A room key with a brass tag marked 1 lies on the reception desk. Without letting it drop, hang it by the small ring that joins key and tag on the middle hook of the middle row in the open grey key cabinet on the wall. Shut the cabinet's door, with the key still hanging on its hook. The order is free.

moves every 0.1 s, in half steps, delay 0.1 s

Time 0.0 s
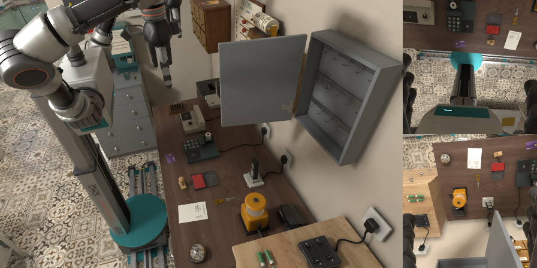C540 R467578418500600500477500597126t500425645i523574647m500574647r477574647e398548380 L467579520500600500523500403126t500576645i523426647m500426647r477426647e402544568

hold
Ri500503499r500503499
Ri500511495r500511495
Ri500517491r500517491
Ri500519489r500519489
Ri500517489r500517489
Ri500512491r500512491
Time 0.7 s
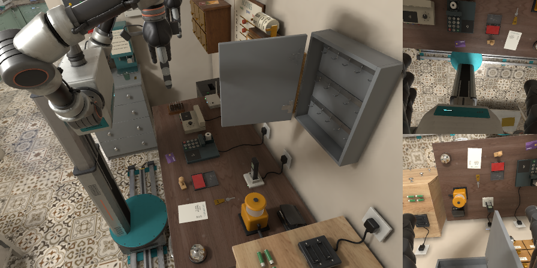C540 R467578418500600500477500597126t500425645i523594636m500574647r477594636e398548380 L467579520500600500524500403126t500576645i523426647m500426647r477426647e402544568

Ri500509493r500509493
hold
hold
Re505506494
Re514514486
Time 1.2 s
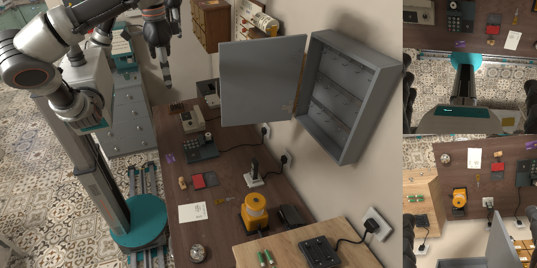C540 R467578418500600500477500597126t500424645i523603629m500574647r477603629e398548379 L467579520500600500524500403126t500576645i523426647m500426647r477426647e402544568

Re521520481
R501512496t500505500m500495500e518524476
R501538490t500510500m500490500e505524473
R497564485t500512500m500489500e491524471
R494584479t500510499m500489499
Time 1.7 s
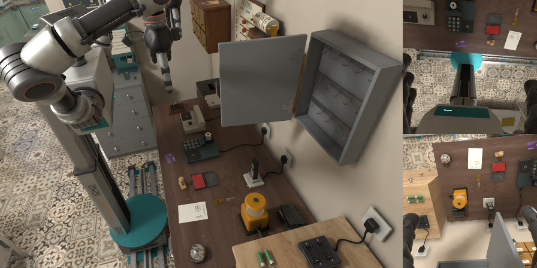C540 R467586416500600500477500597114t500433646i523603629m500564647r477603629e400554372 L467579520500600500524500403126t500576645i523426647m500426647r477426647e402544568

R494598476t500508499m500489499
R495602475t500507500m500489500
R496602473t500506500m500488500
R498602475t500506500m500487498
R497602476t500507500m500488494e505564454
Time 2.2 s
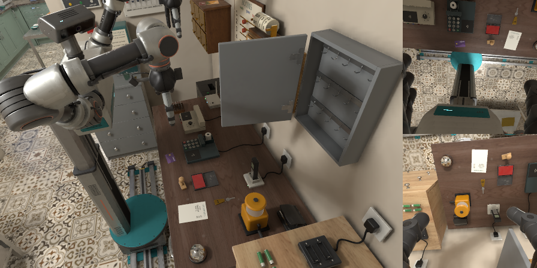C540 R466614409500600500477500597087t500443645i523603629m500547646r477603629e399568360 L467579520500600500524500403126t500576645i523426647m500426647r477426647e402544568

R495602475t500508500m500487488
R495602475t500509500m500488486
R497602476t500509498m500489490
R498602480t500510494m500497495
R500602482t500510491m500497498e506568474
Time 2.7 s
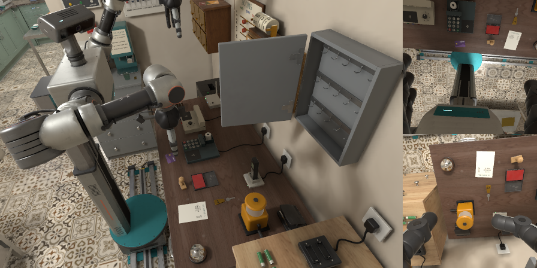C540 R465642403500600500477500597057t500454644i523603629m500530631r477603629e401586350 L467579520500600500524500403126t500576645i523426647m500426647r477426647e402544568

R503602487t500509488m500497499e511576475
R506604492t500512488e514564483
R511604496t500510491e521552491
R514602502t500506500i500499501m500493498r500499501e525556492
R518602507t500495504i500499500m500499500r500499500
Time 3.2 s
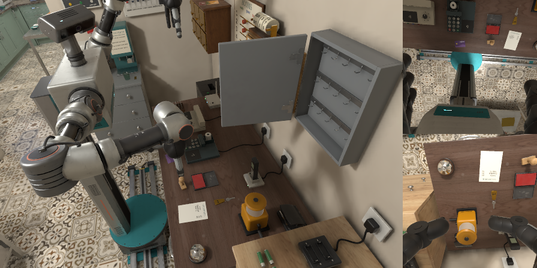C540 R467671401500600500477500597038t500470629i523603629m500526630r477603629e406604346 L467579520500600500524500403126t500576645i523426647m500426647r477426647e402544568

R521602512t500499500
R524600518t500500498i500501499r500501499
R529598522t500503497
R532596527
R534592534t500503499m500499500
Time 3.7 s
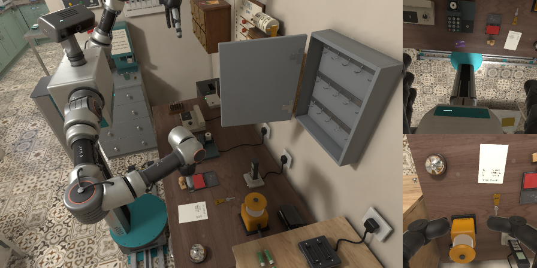C540 R473696405500600501477499597039t500469630i523600631m500526630r477600631e412635347 L467579520500600500524500403126t500576645i523426647m500426647r477426647e402544568

R539588541m500501500
R541586545
R544584548
R545582549501498498500
R547580550
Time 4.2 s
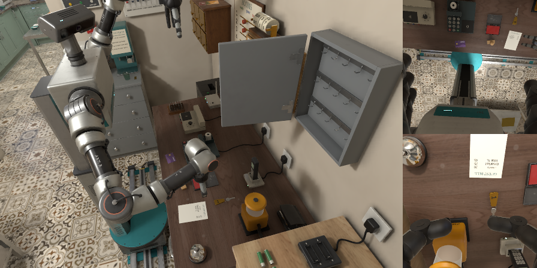C540 R485723418499600501476499597037t500472629i523601630m500526630r477601630e423666363 L467579520500600500524500403126t500576645i523426647m500426647r477426647e402544568

R547578550
R547578550
R547578553
R547578553
R548578551
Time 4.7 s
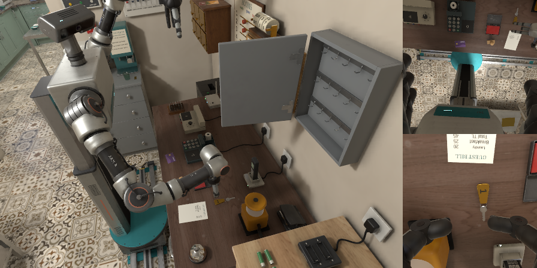C540 R497745433499600501476499597037t500472629i523601630m500527630r477601630e432680382 L467579520500600500524500403126t500576645i523426647m500426647r477426647e402544568

R543570545
R534554534
R522534521
R512514508
R503502500
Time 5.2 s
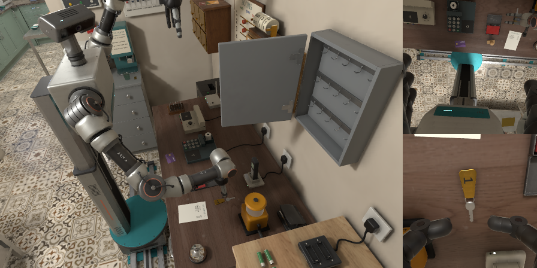C540 R504758441499600501476499597037t500472629i523601630m500527630r477601630e437685394 L467579520500600500524500403126t500576645i523426647m500426647r477426647e402544568

hold
hold
hold
R500524497
R500550497
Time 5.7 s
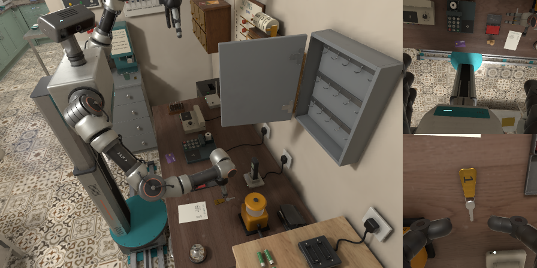C540 R504759441500600501476499597037t500472629i523601630m500527630r477601630e437685394 L467579520500600500524500403126t500576645i523426647m500426647r477426647e402544568

R498572496
R498584496500502500500
R498578496
R498562499
R498540499
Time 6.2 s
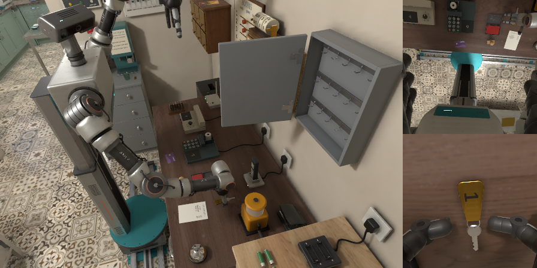C540 R504779440499600501477499597037t500472629i523601630m500527630r477601630e436690402 L467579520500600500524500403126t500576645i523426647m500426647r477426647e402544568

R500524500
R500512500
R500506500
hold
R500504500i500499500
Ri500501499
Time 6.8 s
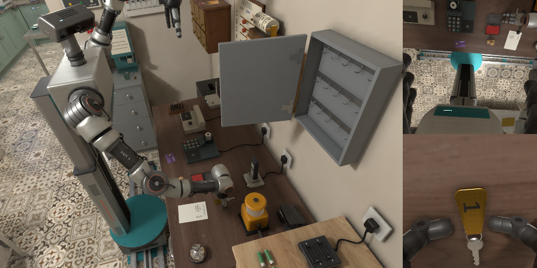C540 R504782440500600501477499597037t500472628i523602630m500527630r477601630e436690404 L466579520500600500524500403126t500576645i523426647m500426647r477426647e402544568

Ri500499501m500500501
Rt500502501i500501499m500498501
Rt500508500m500492500
Rt500512500m500488500
Rm500488500
Rt500508500m500493500
Rt500498501m500499500
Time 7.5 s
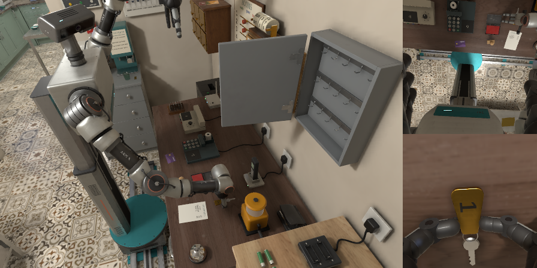C540 R504782440500600501477499597018t500481629i523601630m500517631r477601630e436690404 L466579520500600500524500403126t500576645i523426647m500426647r477426647e402544568

Rt500501497i500499500m500488493r500499500
Rt500509493i500497503m500477485r500497503
Rt500515489i500494505m500471478r500494505
Ri500491507m500473480r500493505
Rt500520488i500492507m500471479r500493505
R500506497497500500500i500494505r500494505
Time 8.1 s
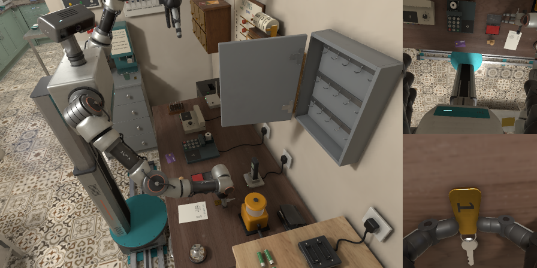C540 R504782440500600502476498597018t500479629i523601631m500515630r477597634e436690404 L466579520500600500524500403126t500576645i523426647m500426647r477426647e402544568

Rt500520487i500494505r500493505
Ri500493505
Ri500503497m500470478r500506495
Ri500506494r500513489
Ri500507494r500516485
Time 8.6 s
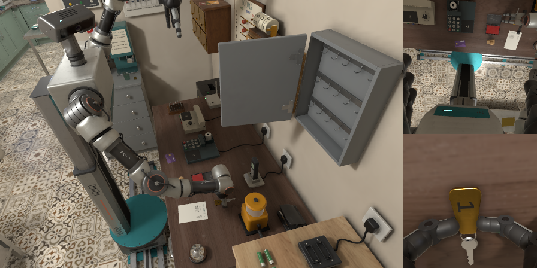C540 R504782440499600503476497597017t500480629i523601631m500515631r477597634e437690404 L466579520500600500524500403126t500576645i523426647m500426647r477426647e402544568

Ri500502498r500511489
Rr500501499
Ri500497503r500495505
Rr500494506
hold
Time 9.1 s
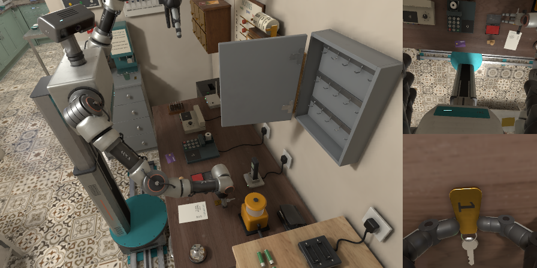C540 R504782440500600501476499597017t500480629i523601630m500515631r477606626e437690404 L466579520500600500524500403126t500576645i523426647m500426647r477426647e402544568

hold
hold
R500498497
R500486497
R500456500
R500428500
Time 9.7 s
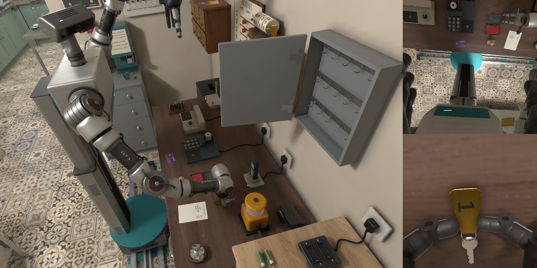C540 R504780440499600501476499597017t500480629i523603629m500515631r477603628e436689402 L467579520500600500524500403126t500576645i523426647m500426647r477426647e402544568

R498406499
R501396496501500498500
R508394488504498493500
R512394479506498487500e487474444
R516398469507498482500
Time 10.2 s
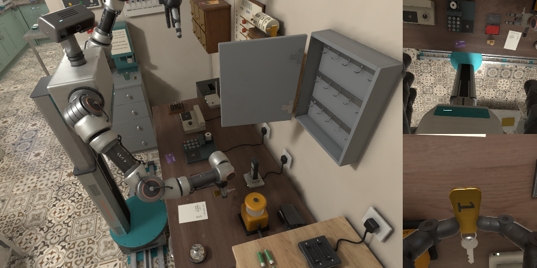C540 R505753438504600503475499597017t500480629i523603629m500514631r477603628e435682387 L467579520500600500524500403126t500576645i523426647m500426647r477426647e402544568

R520402462508498478500
R523402457509496474500
R522406456509496471500
R525408453509496471500
R526410451510496469500
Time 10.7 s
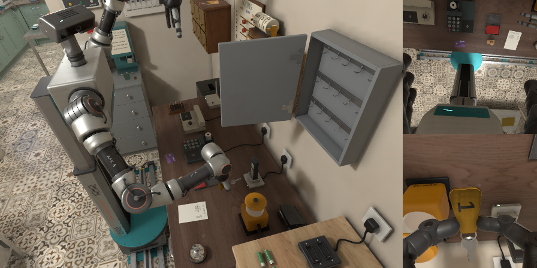C540 R511727427528595511472497596017t500480629i523603629m500514631r477603628e427671370 L467579520500600500524500403126t500576645i523426647m500426647r477426647e402544568

R526410451512496468500
R527410452512496468500
R531408458510496469500
R532408462510496469500
R536408467509496471500
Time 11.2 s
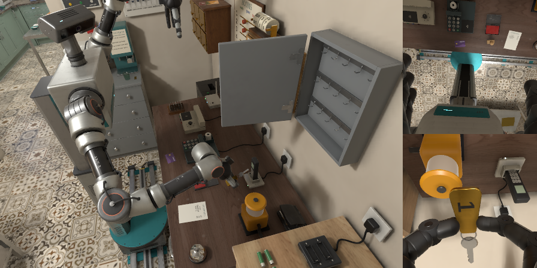C540 R520701415553582522468496595017t500480629i523603629m500514631r477603628e418659357 L466579520500600500524500403126t500576645i523426647m500426647r477426647e402544568

R539406473509496471500
R544406479509498474500
R546406486508498475500
R548406493508498475500
R549408497507498477500
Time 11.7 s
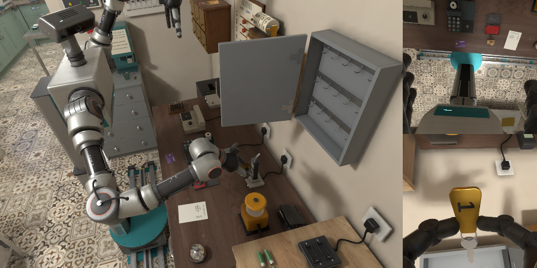C540 R532675410571564530464497593017t500480629i523603629m500514631r477603628e419654355 L467579520500600500524500403126t500576645i523426647m500426647r477426647e402544568

R551410504505498478500
R552408507507498480500
R552408510507498480500
R552408510507498480500
R553410511507498480500
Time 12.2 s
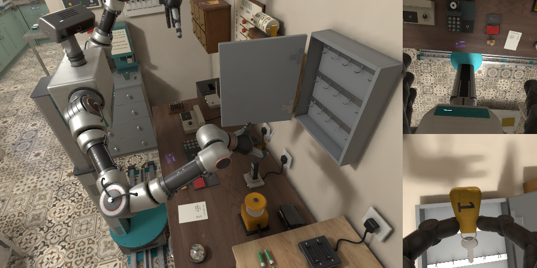C540 R545652411580549535461498592017t500480629i523603629m500514631r477603628e428655360 L467579520500600500524500403126t500576645i523426647m500426647r477426647e402544568

R555414513506498481500
R558418512506498481500
R561424515504498483500
R567434520504500485500
R571442524506500487500
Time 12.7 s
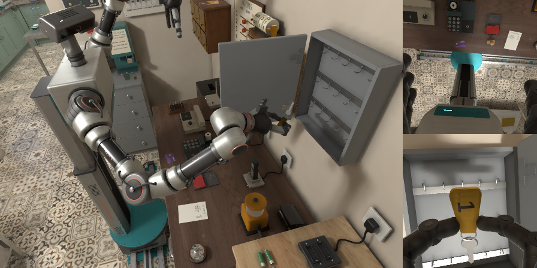C540 R562626415586532540458499591017t500480629i523603629m500514631r477603628e446652375 L467579520500600500524500403126t500576645i523426647m500426647r477426647e402544568

R577460526503500490500
R580476529501500493500
R581490532
R578498532
R565502526
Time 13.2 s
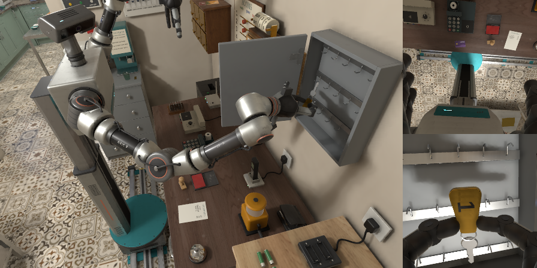C540 R584618424588525541457500590017t500480629i523603629m500514631r477603628e462643393 L467579520500600500524500403126t500576645i523426647m500426647r477426647e402544568

R545502518
R523502509
hold
hold
hold
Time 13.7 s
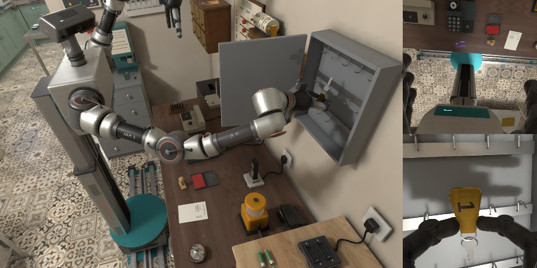C540 R592618427588525541458500591017t500480629i523603629m500514631r477603628e466639399 L467579520500600500524500403126t500576645i523426647m500426647r477426647e402544568

hold
hold
R507502501
R517504501500498500500
R524504502497496500500
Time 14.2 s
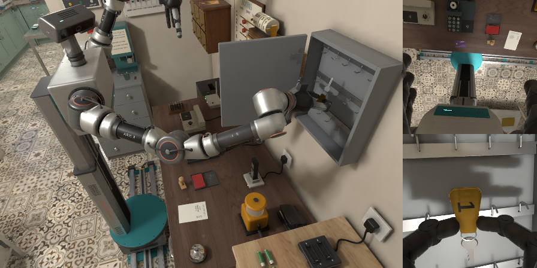C540 R594618427588525541458500591017t500480629i523603629m500514631r477603628e467638401 L467579520500600500524500403126t500576645i523426647m500426647r477426647e402544568

R527506505
R523506504
R517508504500500500500
R512508502
R509506502
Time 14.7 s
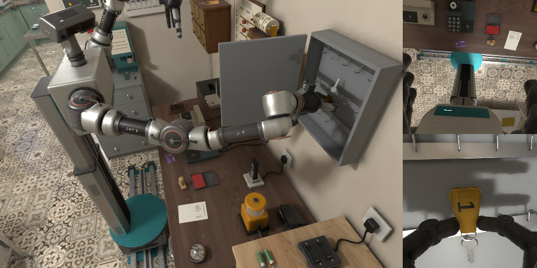C540 R599620429587526542456501590017t500480629i523603629m500514631r477603628e470632407 L467579520500600500524500403126t500576645i523426647m500426647r477426647e402544568

R507508501
R509508502501500498500
R509508502501500496500
R507506504501500496500
R509506502502500494500
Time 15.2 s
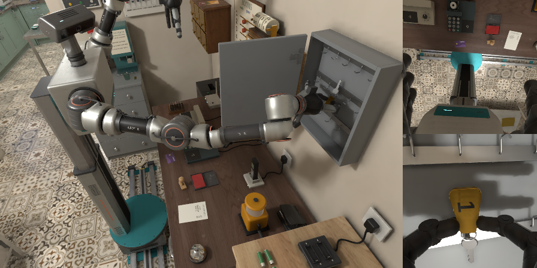C540 R601622429587523543456501590017t500480629i523603629m500514631r477603628e471631410 L467579520500600500524500403126t500576645i523426647m500426647r477426647e402544568

R509504502503500490500
R509504502507500485500
R507504504510500479500
R509504502512502473500
R509504502512502473500
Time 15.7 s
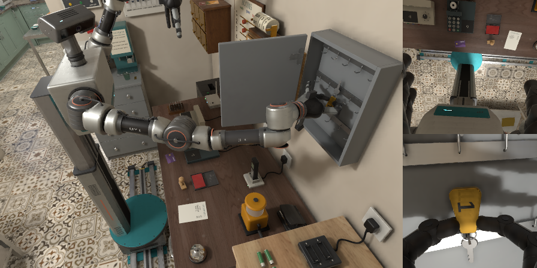C540 R604623430590506544456502590017t500480629i523603629m500514631r477603628e471637414 L467579520500600500524500403126t500576645i523426647m500426647r477426647e402544568

R506502502
R503500503502500494500
R500498500
hold
Rr500498502
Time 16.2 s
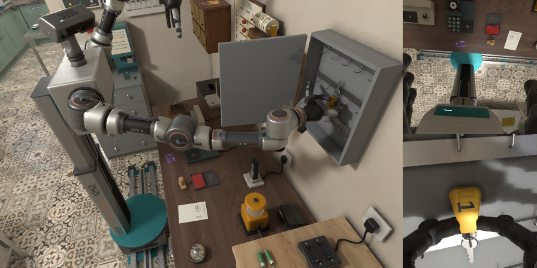C540 R604623430590498544456502590017t500480629i523603629m500514631r477603628e471638417 L467579520500600500524500403126t500576645i523426647m500426647r477426647e402544568

R500502500501500498500t500512493m500480488
R502502501501500496500
hold
hold
hold
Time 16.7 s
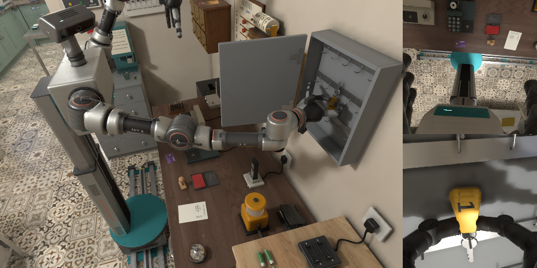C540 R605623430590496544456502590017t500480629i523603629m500514631r477601630e471639418 L467579520500600500524500403126t500576645i523426647m500426647r477426647e402544568

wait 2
R500500500498500499500
R500500500497500497500
R500500500498500499500
R500498500502500501500
hold
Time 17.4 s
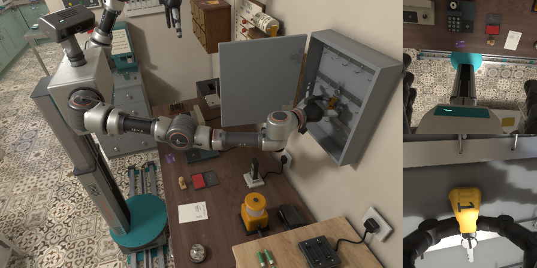C540 R605623430590496544456503590017t500480629i523603629m500514631r477601630e471638418 L467579520500600500524500403126t500576645i523426647m500426647r477426647e402544568

hold
hold
R500500500503500500500
R499500502506500500500
R499500502503500500500
R500500500497500500500
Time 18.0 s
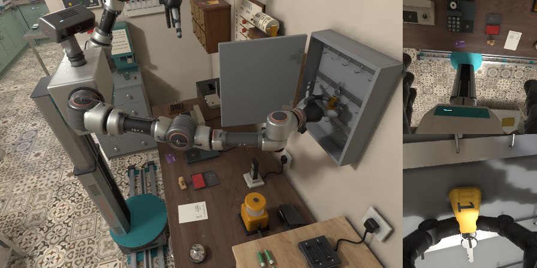C540 R605623430590495544456501590017t500480629i523603629m500514631r477601630e471639418 L467579520500600500524500403126t500576645i523426647m500426647r477426647e402544568

hold
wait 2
R500498500498500499500
R500498500497500497500
R500500500498500499500
R500500500502500501500
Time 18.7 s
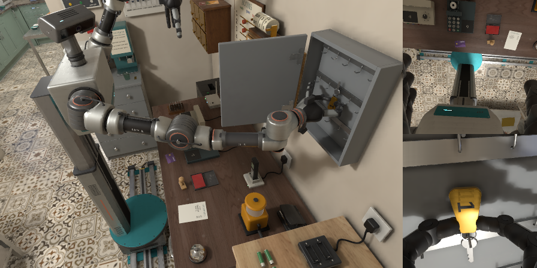C540 R605623430590495544456503590017t500480629i523603629m500514631r477601630e471639418 L467579520500600500524500403126t500576645i523426647m500426647r477426647e402544568

hold
hold
hold
R500500500503500500500
R500500500504500501500
R499500502502500501500
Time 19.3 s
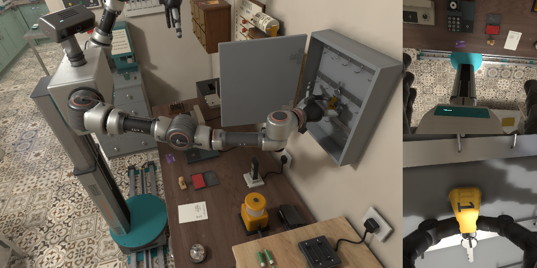C540 R605623430590495544456501590017t500480629i523603629m500514631r477601630e471639418 L467579520500600500524500403126t500576645i523426647m500426647r477426647e402544568

R498500499497500500500
hold
R500498500
hold
hold
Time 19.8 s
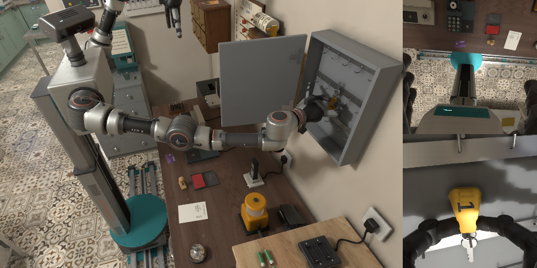C540 R605623430590495544456502590017t500480629i523603629m500514631r477601630e471639418 L467579520500600500524500403126t500576645i523426647m500426647r477426647e402544568

hold
R500500500498500499500
R500502500497500497500
hold
R500500500502500501500
hold
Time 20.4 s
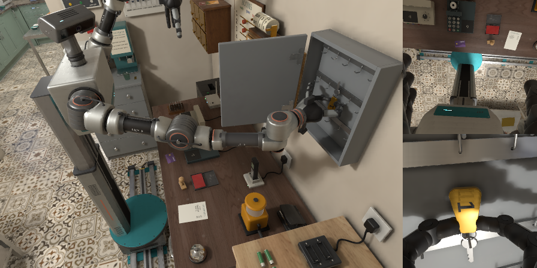C540 R605623430590495544456503590017t500480629i523603629m500514631r477601630e471639418 L467579520500600500524500403126t500576645i523426647m500426647r477426647e402544568

hold
hold
R500500500503500500500
hold
hold
R500498500497500500500
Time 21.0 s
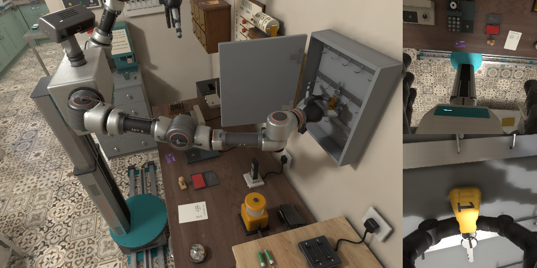C540 R605623430590495544456501590017t500480629i523603629m500514631r477601630e471639418 L467579520500600500524500403126t500576645i523426647m500426647r477426647e402544568

hold
hold
hold
R500500500498500499500
R500502500
hold
